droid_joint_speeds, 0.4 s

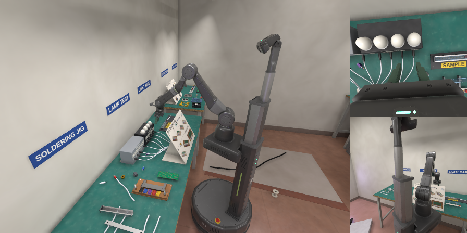R joints -26 49 80 1 35 -4, 626 211 950, 24 13 -96, 50 -87 1, 40. Torso joints 528. Base. Camera -454 1100 1666, 62 -65 -43, -73 -69 -1

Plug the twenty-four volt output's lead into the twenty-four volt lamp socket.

[-0.06, -0.23, 0.07, -0.03, 0.17, 0.09, 0.64, 0.000, 0.000, 0.000, 0.000]
